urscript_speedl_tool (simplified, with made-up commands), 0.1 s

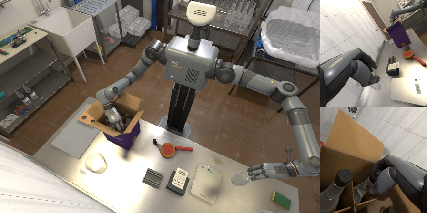R -216 919 463, 15 95 -27, 46 -31 -83, 40, tips 17 19 124, 26 75 125, 6 75 125, -13 41 66. L 501 816 174, -37 93 -2, 93 37 7, 20, tips 17 -28 124, 25 -65 125, 6 -65 125, -14 -66 121. Base. Camera 1195, 4 83 56, 100 -4 0

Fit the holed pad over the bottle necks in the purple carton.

right: speedl(in_tool([-0.004, 0.051, -0.169, 0.00, 0.00, 0.00]), a=5)
right: rq_move(151)
right: set_thumb([0.000, 0.000, 0.000])
right: set_index([0.000, 0.000, 0.000])
right: set_middle([0.000, 0.000, 0.000])
right: set_ring([0.000, 0.000, 0.000])
left: speedl(in_tool([0.000, 0.000, 0.000, 0.00, 0.00, 0.00]), a=5)
left: rq_move(201)
left: set_thumb([0.000, 0.000, 0.000])
left: set_index([0.000, 0.000, 0.000])
left: set_middle([0.000, 0.000, 0.000])
left: set_ring([0.000, 0.000, 0.000])
set_base([0.000, 0.000, 0.00])
